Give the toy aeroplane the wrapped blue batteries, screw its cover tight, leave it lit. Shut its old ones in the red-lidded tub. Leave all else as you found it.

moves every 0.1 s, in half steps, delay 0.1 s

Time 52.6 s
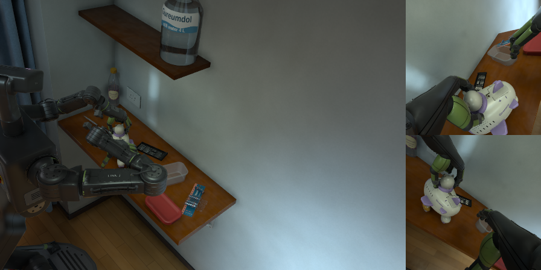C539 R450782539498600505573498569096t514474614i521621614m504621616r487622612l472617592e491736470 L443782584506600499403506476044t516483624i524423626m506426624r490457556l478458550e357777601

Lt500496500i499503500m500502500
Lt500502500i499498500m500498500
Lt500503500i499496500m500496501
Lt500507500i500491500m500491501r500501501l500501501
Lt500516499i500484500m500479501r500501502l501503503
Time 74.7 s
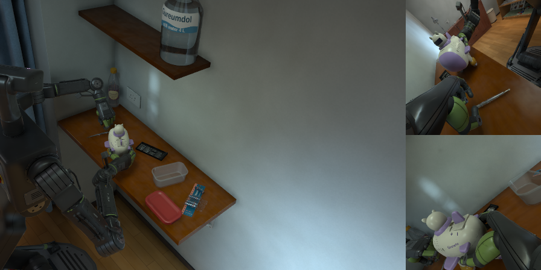C539 R447802574471521593595500530074t516503625i521593625m504590625r488585621l472604602e457803450 L417812624500600500440500580011t518471606i518435608m506456574r490459566l479461560e340762611

R502496498
hold
R501498496
hold
hold
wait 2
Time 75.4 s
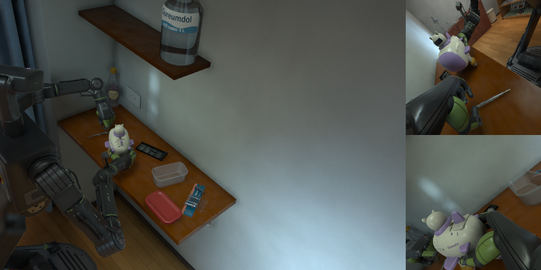C539 R448802574471521593595500530074t516503625i521593625m504590625r488585621l472604602e457803450 L417812624500600500440500580011t518471606i518435608m506456574r490459566l479461560e340762611

L467494458502504500500
L435490421504506497500
L421486405506506497500
L428486410504506497500
L457490442502504498500
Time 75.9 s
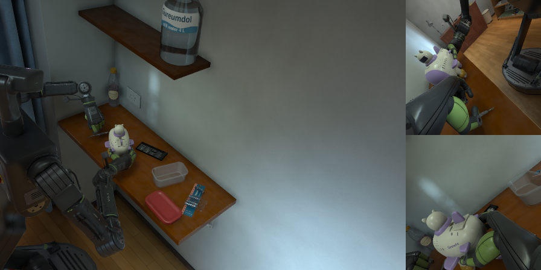C539 R447802574471521593595500530074t516503625i521593625m504590625r488585621l472604602e457803450 L404810608502600503444499583011t518471606i518435608m506456574r490459566l479461560e323762610

R502498500 L490494485
L530500536498498502500e538500508
L562508574496494503500e579508512
L576510588494494503500e605510511
L571510580494494503500e608506504
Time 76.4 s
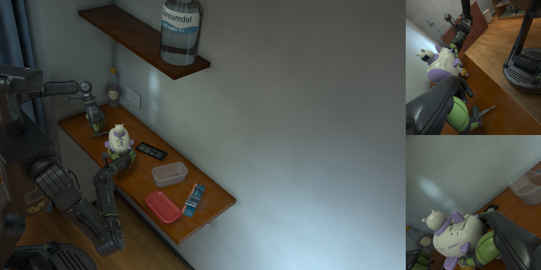C539 R448802574471521593595500530074t516503625i521593625m504590625r488585621l472604602e457803450 L409811615501600502442500582011t518471606i518435608m506456574r490459566l479461560e325761610

L544504548
hold
L498498500
hold
L500498498
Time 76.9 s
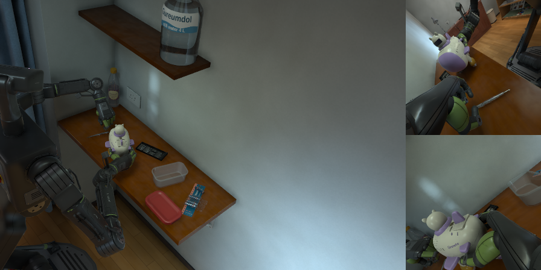C539 R448802574471521593595500530074t515503625i521593625m504590625r488585621l472604602e457803450 L417812624500600500441500580011t518471606i518435608m506456574r490459566l479461560e339762611

L502502498502502498500
L504520497508508489500
L504538497513512482500
L502540498512510484500
L502532498507506491500
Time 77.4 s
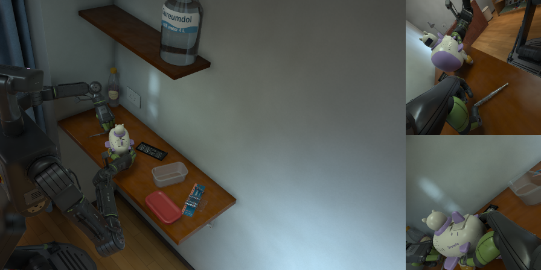C539 R448802574471521593595500530074t516503625i521593625m504590625r488585621l472604602e457803450 L418818624509599506446500584011t518471606i518435608m506456574r490459566l479461560e337764610

Rt503555486i499465496m501480497 L502526498
L500522498
hold
L500502498
hold
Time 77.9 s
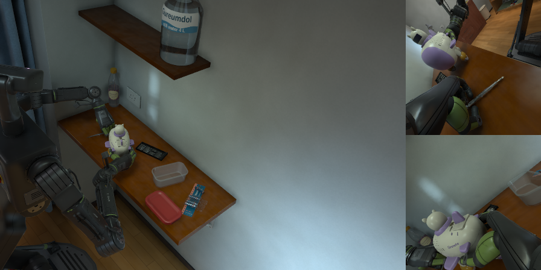C539 R448802574471521593595500530074t515503625i521593625m504590625r488585621l472604602e457803450 L419823624512599507447500585010t518471606i518435607m506456574r490459566l479461560e337768609

hold
L498500498
Lt500495500i500504501
hold
hold
Li501505500
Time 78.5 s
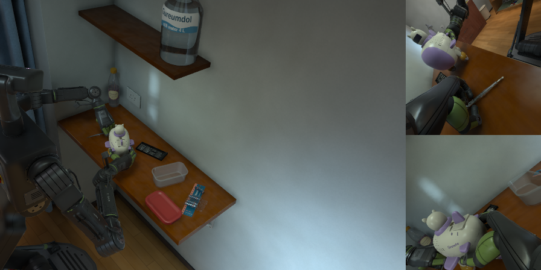C539 R448802574471521593595500530074t515503625i521593625m504590625r488585621l472604602e457803450 L419823624512599507447500585006t518468606i518437607m507456574r490459566l479461560e337768609

Lt500499500
Lt500499500i501504500
Lt500498500i500504501
Lt500497500i500504501
Lt500497500i500504501
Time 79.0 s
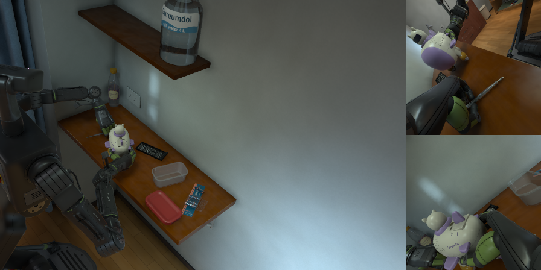C539 R448802574471521593595500530074t515503625i521593625m504590625r488585621l472604602e457803450 L419823624512599507447500585001t518465606i519443607m507456574r490459566l479461560e337768609

Lt501496497i501504497
Lt502483489i503515489m500500498r500500497l500500498
Lt504474479i506524479m500500497
Lt504471477i506526477m500500497r500500497l501500497
Li506527476m500500497r500500497l501500497
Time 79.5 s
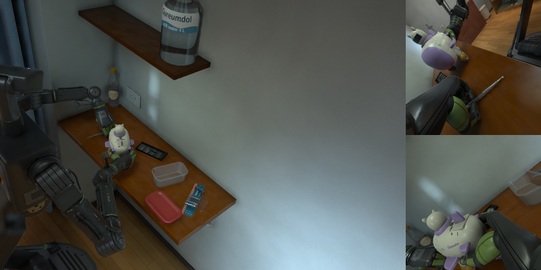C539 R448802574471521593595500530074t515503625i521593625m504590625r488585621l472604602e457803450 L419823624512599507447500585000t518463605i519444607m507456572r490459564l479461558e337768609

Lt505473479m500500497r500500497
Li507528476m500500497r500500497l500500498
Lm500500497r500500497l500500498
hold
Lm500500497r500499497l500499498
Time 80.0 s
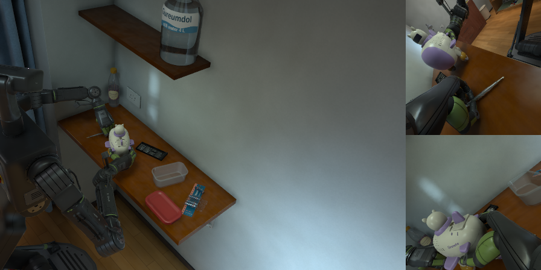C539 R448802574471521593595500530074t515503625i521593625m504590625r488585621l472604602e457803450 L418823624512599507447500585000t518461604i519444607m507456568r490460560l479461555e337768609

hold
Li507528475m500500497l500499498
hold
L500496498t505474479m500499498r500499499l500499499
L500490498
L500486498t505475481i507527476m500499499l500499499
L499482496t504478485i506525480m500499498r499499498
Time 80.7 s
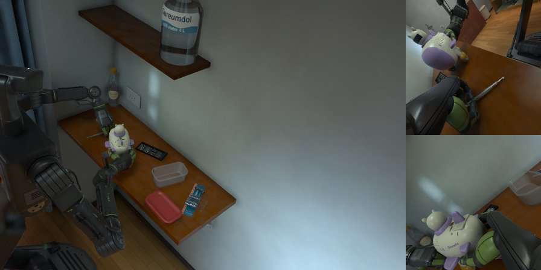C539 R448802574471521593595500530074t516503625i521593625m504590625r488585621l472604602e457803450 L418822624512599507447500585000t518461604i519444607m507455563r490458557l478459551e337767609

L499466496t503482489i505522484l500499498
L500448498t502486492i504518488m500499498r500499498
L500438498t501489494i503515490r500499499e496472511
L500442498t501488494m500500501
L499464496
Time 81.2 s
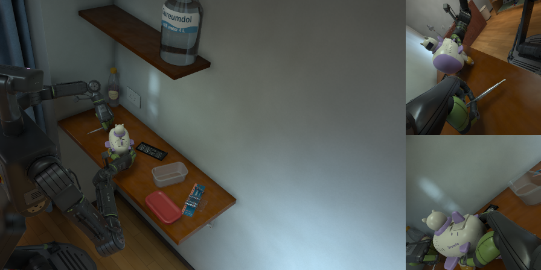C539 R448802574471521593595500530074t516503625i521593625m504590625r488585621l472604602e457803450 L418812624512599508447500585000t518462605i519445607m507454561r490457555l478458550e336763611

hold
Lr500500501l500500501
hold
hold
Rt502554486i500464496 L468494462502500498500
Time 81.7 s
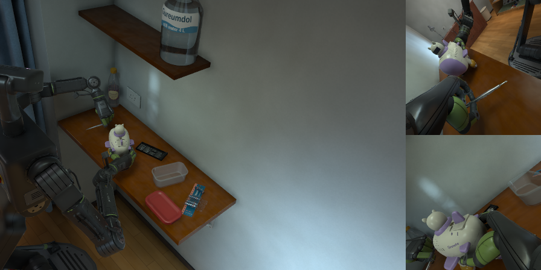C539 R448802574471521593595500530074t516503625i521593625m504590625r488585621l472604602e457803450 L418808624512599507447500585000t517462605i519445607m507454562r490457555l478457550e335761611

L443486428508496497500
L461462415523488489500t502486492i503516488
L499438415535480479500t503481488i504520484m500501501
L528426419542476471500
L543422425546474469500t503481489
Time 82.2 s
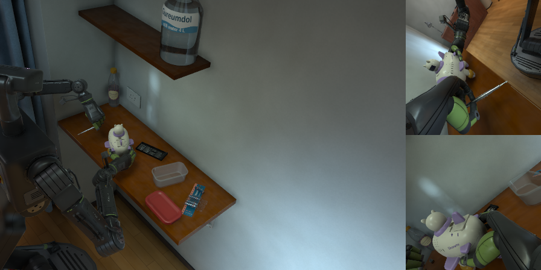C539 R447802574471521593595500530074t514503625i522593625m505590625r488585621l472604602e457803450 L412801608520595524440493579000t517462605i519445607m507455562r490457555l477457550e317759610

L552420431548472469500t503485492i504517487m500499499
L559420436548472469500t502488494i503514489
L564420442548472467500
L567420445548472467500t503486493i504516488
L569420449548472467500m500501501
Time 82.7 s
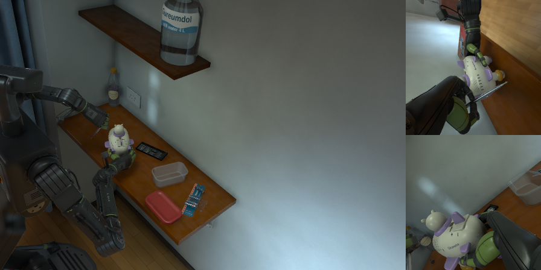C539 R448802574471521593595500530074t515503625i522593625m505590625r488585621l472604602e457803450 L426779592533567567419484557000t517462605i519445607m507454562r490457555l477457550e330759612

L574420454550472466500t503483490i504518485
Rt504555487i498464496 L577422458550472468500t503480488i505520483
L573426461546474471500t504477485i506523480
L546450473529482479500t504474482i506525477
L515480490t504477485i506523479
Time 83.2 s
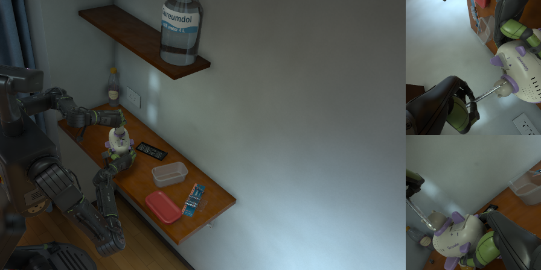C539 R448802574471521593595501530074t515503625i521593625m504590625r488585621l472604602e457803450 L446756581527522594404493529000t518462605i519446607m507455563r490457555l477457550e371759604

L496496501504500497500
L494498503t503481489i505521483m500499499r500499499
Lt502485492i504517486m500499498l500500499
Lt502489495i503515489m500499499
Ll501500500
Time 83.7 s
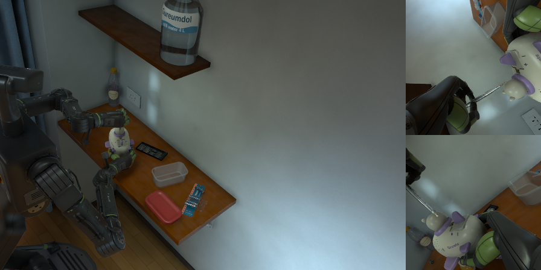C539 R448802574471521593595500530074t515503625i521593625m504590625r488585621l472604602e457803450 L448754580525516596403496526000t518462605i519445607m507454562r490456555l477457550e374759602

L498498500
hold
Lt502488494m500501501r500501501
hold
L498498500
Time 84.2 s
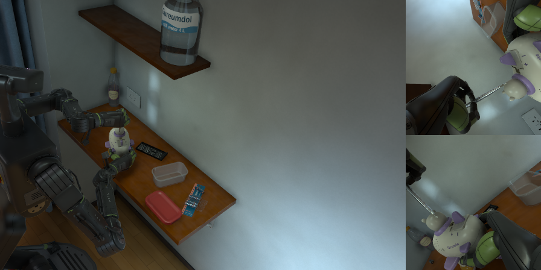C539 R448802574471521593595500530074t515503625i521593625m504590625r488585621l472604602e457803450 L448754580525516596403496526000t518462605i519446607m507455562r490456555l478457550e374759602

hold
Le499512496
L498500498e500542484
L498502498500500502500e498566474
Le499574466
L498500498e498574460
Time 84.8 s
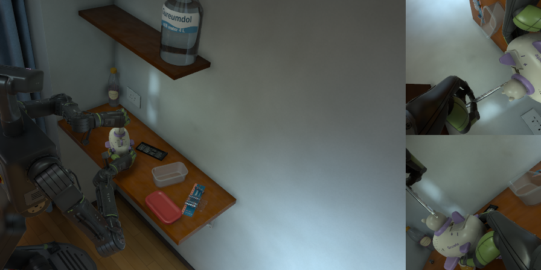C539 R448802574471521593595500530074t515503625i521593625m504590625r488585621l472604602e457803450 L448754580525516596403495526000t518462605i519446607m507455562r490457556l478458550e374767599

Le499572456
L498500498500500500500e499568452
Le500566445
L498500498e500558445
Le499534466
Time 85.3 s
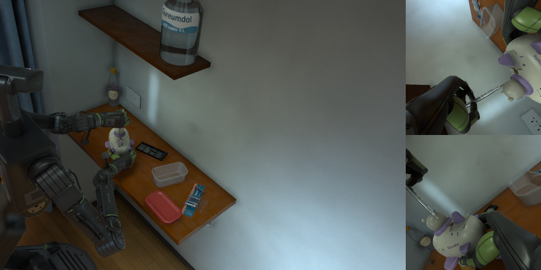C539 R448802574471521593595500530074t515503625i521593625m504590625r488585621l472604602e457803450 L448754580524516596403496525000t518462605i519446607m507455562r490457556l478458550e374785586

L498498498
hold
hold
hold
hold
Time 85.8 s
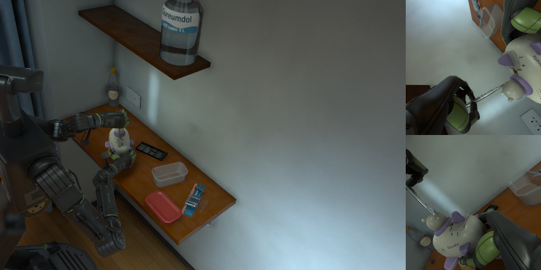C539 R448802574471521593595500530074t515503625i521593625m504590625r488585621l472604602e457803450 L448754580524516596403496525000t518462605i519446607m507455562r490457556l478458550e374790582

Rt505554487m500480497 L492492489510524484500
L489486481516546473500
L486492488509556478500t502487494i503516487l500501501
L492500499503558491500t503483491i504519484
L497506505500560498500t503480488i505521481
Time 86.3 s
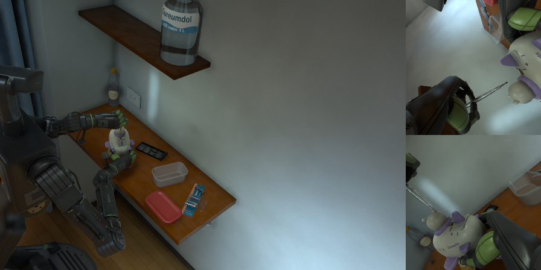C539 R448802574471521593595500530074t516503625i521593625m503590625r488585621l472604602e457803450 L448752577550505586413505550000t518462605i519446607m507455562r490457556l478458550e358791589

L497506507500560498500t504477486i506523478
L497504505500560498500t505475483i507525475
L497502505498556500500t505472480i508526472
L497500505498536500500
L499500504t505473481i508527472
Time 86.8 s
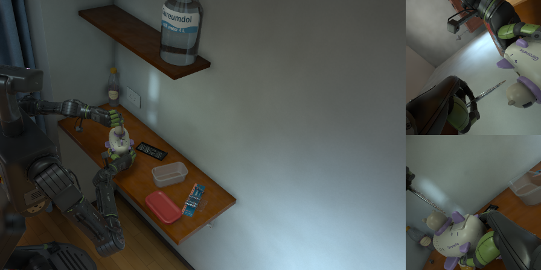C539 R448802574471521593595500530074t516503625i521593625m503590625r488585621l472604602e457803450 L448755576587504548452505587000t518461605i519445607m507455562r490457556l478458551e331774606

Lt504475483i507527474
Lt504479487i507525478m500499499r499499499l500499499
Lt503483490i506522481m500499498r499499498l500499498
Lt502487493i504519485
Rt503554487m501480497 L500500498500502500500t502490496i504516488
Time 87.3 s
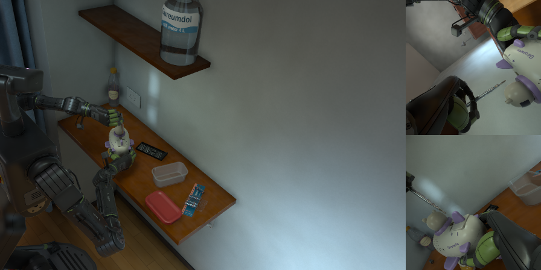C539 R448802574471521593595500530074t516503625i521593625m503590625r488585621l472604602e457803450 L448755577590504543457505590000t518461605i519445607m507454561r490456555l477458550e328770607

L499502496502508502500m500500501l501500501
L497500492505516503500r500500501
L497500494505518505500
L497500494505518505500t501487493i504517487m500501501
L499500494505520505500t501488494i504515488
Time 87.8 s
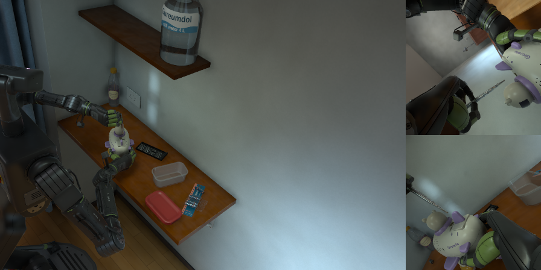C539 R448802574471521593595500530074t516503625i521593625m504590625r488585621l472604602e457803450 L448756575594506535465502594000t519462606i519445607m507454561r490456555l478457550e326762611

L499500492503520506500
L499500494503518504500t501487493i504516486
L499500496502520502500t501489494i504515488
L500498500502522500500e522396499
L500498500502524500500
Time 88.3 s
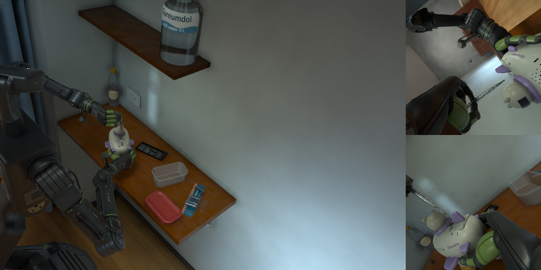C539 R448802574471521593595500530074t516503625i521593625m504590625r488585621l472604602e457803450 L448757574598508517483498599000t519462606i519445607m507455562r490456555l478457550e328735614

L499502496500526502500
L500502498500532500500
L500504498500544500500
L500504498500556500500t500488494e558494497
L499506496502560500500t501485492i504517485l500501501
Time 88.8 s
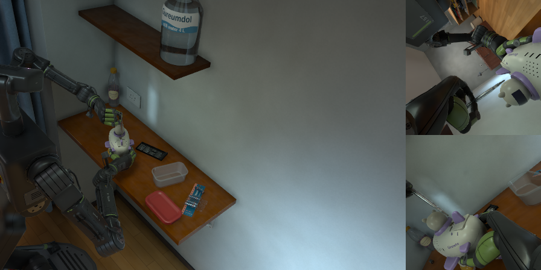C539 R448802574471521593595500530074t515503625i521593625m504590625r488585621l472604602e457803450 L448759574599509488512498599000t519463606i519446607m507455562r490456555l478457550e337719613

L497510496500548500500t501481490i505520483
L499504496500524500500t502479487i506522480
L499502496l501500500
Lt502483491i505520483m500499499r500500499l501499499
Lt501487494i504516486
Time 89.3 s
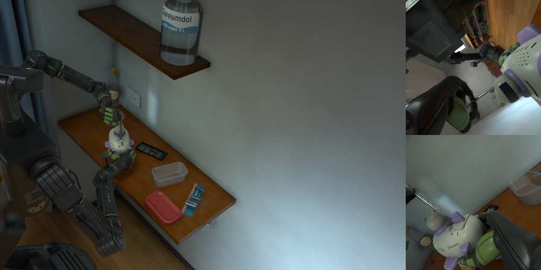C539 R448802574471521593595500530074t516503625i521593625m504590625r488585621l472604602e457803450 L447761573589510456544497590000t519462606i519446607m507455562r490456555l478458551e348721612

Lt501489495i504515488
Lm500500501
hold
L499498496
hold
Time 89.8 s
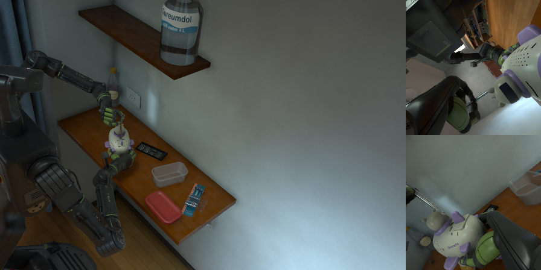C539 R448802574471521593595500530074t516503625i521593625m504590625r488585621l472604602e457803450 L447761572589509456544497590000t519463606i519446607m507454562r490456555l478457550e348721612

L499496496
L499496496
hold
Lt500488495r500500501l500501501
Le498508502
L498504500507500503500
L497510505515502508500e498500500
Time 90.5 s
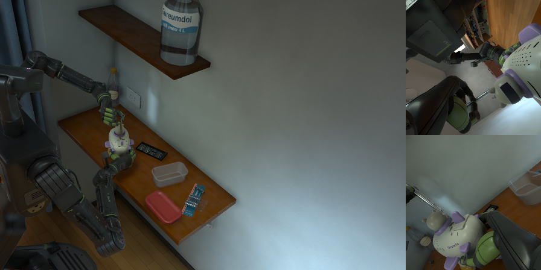C539 R448802574471521593595500530074t515503625i521593625m504590625r488585621l472604602e457803450 L447761572589510456544497590000t518463606i519446607m507454562r490457556l478458551e348721612

L496508503513502506500
L498506500505500503500
hold
hold
hold
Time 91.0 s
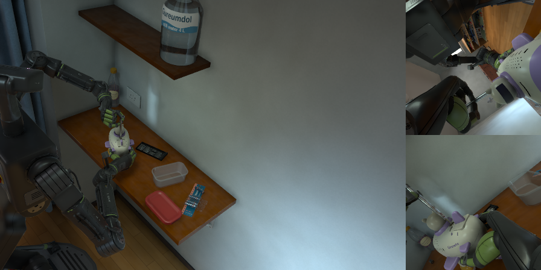C539 R448802574471521593595500530074t515503625i521593625m504590625r488585621l472604602e457803450 L447763573589516457545493589000t518463606i519446607m507454562r490457556l478458551e347721612

L498498498
L498500498498500500500
L498508498
L500514498498494500500
L503510495500468502500
Rt502554487i499463496 L505506493500442502500t502485492i504518485
L503504493500430500500t504480488i506521481
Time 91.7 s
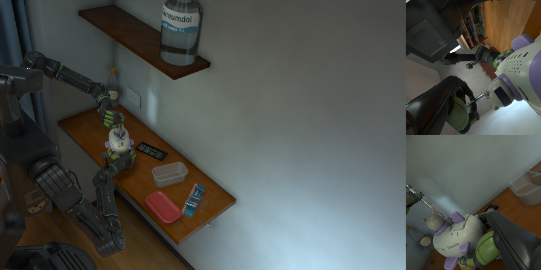C539 R448802574471521593595500530074t516503625i521593625m504590625r488585621l472604602e457803450 L448765573592516465536494593000t516463606i519445607m507454562r490457556l478458551e344723613

L501502496500438502500t504477485i506523478
L502502498500452502500t506474482i507525475
L502502498500460500500t506472479i508526472
L502504498500464502500t506473481
L499506496500464502500e487608496
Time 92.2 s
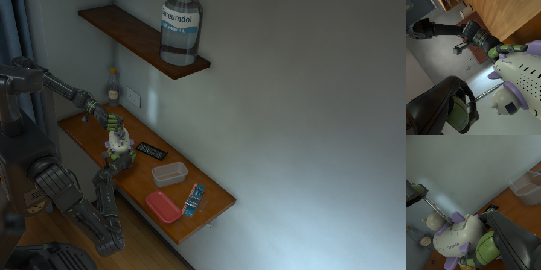C539 R448802574471521593595500530074t515503625i521593625m503590625r488585621l472604602e457803450 L450764573598516514487494599000t516462605i519445607m507454562r490457556l478458551e331734615

L500506498500462502500i508527472e498622488
L502506500500458502500
L505506503500444502500
L507506505500432502500
L507502505500428500500
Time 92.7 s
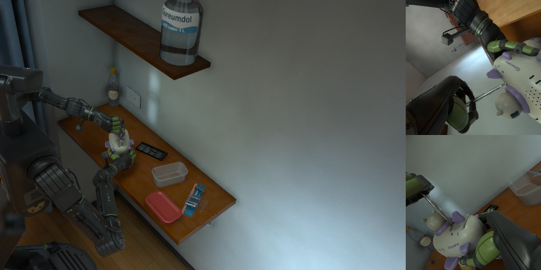C539 R448802574471521593595500530074t515503625i520593625m503590625r488585621l472604602e457803450 L451764574585516550451493587000t516460605i519444607m507454562r490457556l478458551e335761611

L507502505500424500500
L505502505502418500500
L503498506502420500500
L498484502500444500500
L496472499500472500500
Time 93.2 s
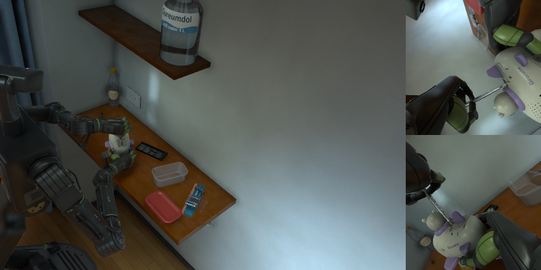C539 R448802574471521593595500530074t515503625i521593625m503590625r488585621l472604602e457803450 L451763579533517593407493535000t516460605i519444607m507454562r490457556l478458551e368777596

L496476499502494498500t507476484i508527473
L496488499502506498500t506480488i507525477m500500499r500500499l500499499
Lt505484491i506522480m500499498r500499498l500499498
L498498500500502500500t504488494i505519484
Lt503491497i504516487m500500499
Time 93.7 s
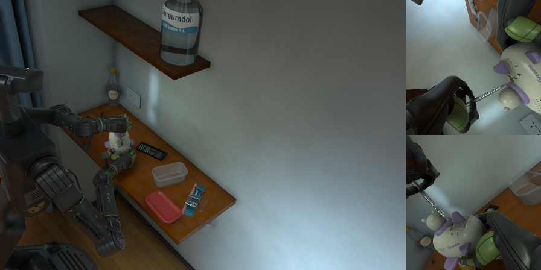C539 R448802574471521593595500530074t515503625i521593625m503590625r488585621l472604602e457803450 L451759579525516595404494526000t517461605i519445607m507454562r490456555l477458550e373776594

Lm500501501r500500501l501500501
hold
Lt502489495
hold
L496498501
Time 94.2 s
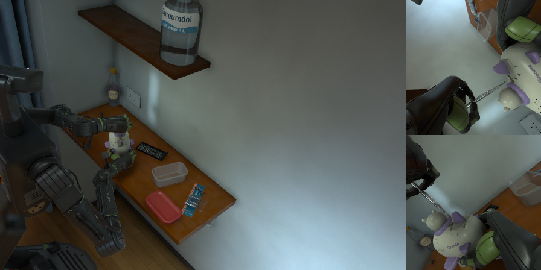C539 R448802574471521593595500530074t515503625i521593625m503590625r488585621l472604602e457803450 L451759579525516595404494527000t518463606i519446607m507454562r490456555l478458550e373776594

hold
hold
hold
L489496492502532500500
L481496483502564500500
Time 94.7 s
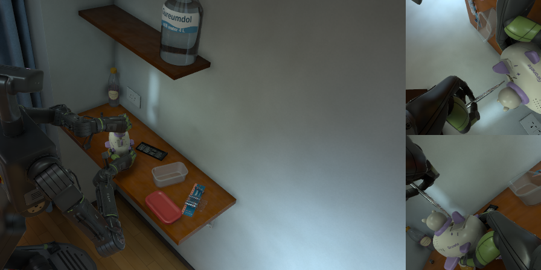C539 R448802574471521593595500530074t515503625i521593625m503590625r488585621l472604602e457803450 L450759579525516595404494527000t518463606i519446607m507454562r490456555l478458550e373776594

L482496489502576500500t502486493i504516486m500500501r500501500
L491498495500576500500t503481490i505520483
L496500499498576500500t503478487i506522480e370470536
L496498499498574498500t504475483i507524476
L496496501497552496500t505473480i508526472
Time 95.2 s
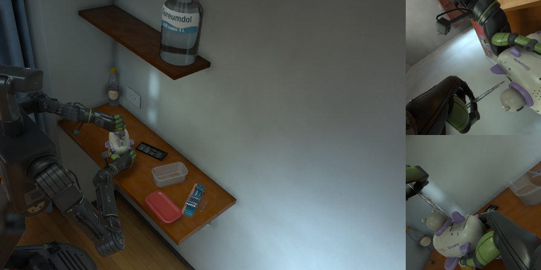C539 R448802574471521593595500530074t515503625i521593625m504590625r488585621l472604602e457803450 L450760575577516561439492579000t518462606i519446607m507455562r490457555l478458550e341771608

L496496503t505473481
Lt504476484i507526474
Lt503480488i506523478m500500498r500499499
Lt502484492i505521482r500499498l500499499
Lt501488495i504518486m500499498
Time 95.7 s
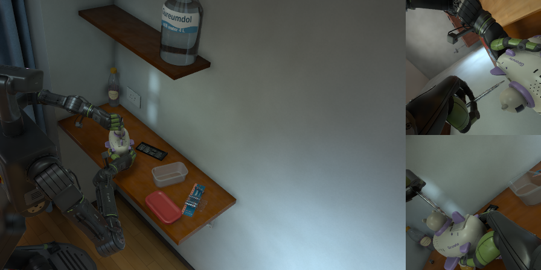C539 R448802574471521593595500530074t515503625i521593625m504590625r488585621l472604602e457803450 L450760574589515542458493591000t518461605i519445607m507454562r490457555l478458550e332763611

Lt501490496i504516487r499500499
L498500498500504500500m500500501r499500501l501501501
L498500498500508500500
L498498500500510500500
L496498501500510500500
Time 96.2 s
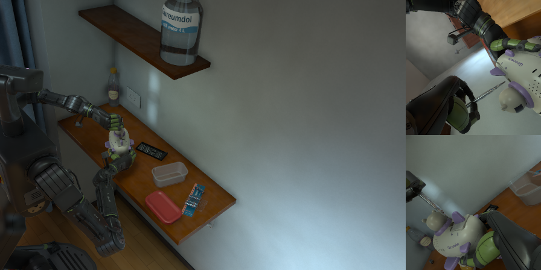C539 R448802574471521593595500530074t515503625i521593625m504590625r488585621l472604602e457803450 L450760574591515539461493592000t518463606i519446607m507454561r489456555l478458550e331761611

L496498499500510500500
L498498498500510500500
L498498500500510500500
L496500499500510500500
L496498499500510500500e495470505
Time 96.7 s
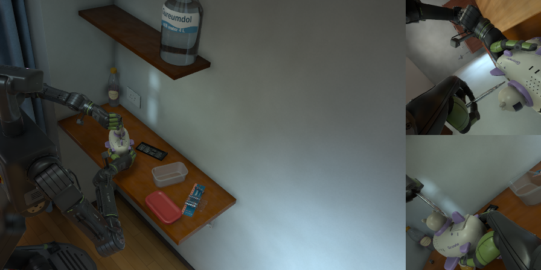C539 R448802574471521593595500530074t515503625i521593625m504590625r488585621l472604602e457803450 L449761574594515531470493595000t518463606i519446607m507454562r489456555l478458550e328754613

L497496496500510500500e497460507
L503498479500516500500e515430508
Re496496499 L503498479500516500500e521396507
L499496504e514378500
L495496519500502500500e509400493
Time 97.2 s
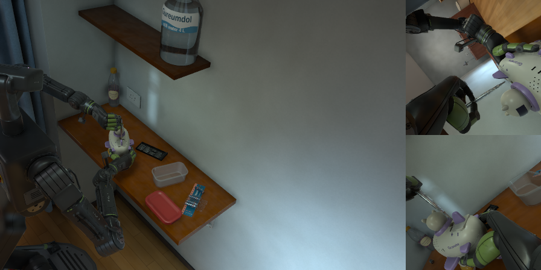C539 R448802574471521593595500530074t515503625i521593625m504590625r488585621l472604602e457802450 L449761572597515519481494598000t518463606i519446607m507454562r489456555l478458550e330737615

L496496513500504500500t501488494m500501501e513430490
L496498503500508500500t501488495
L498498500502520500500
L500498500502540498500e544436483
L498500498500554500500e551464488
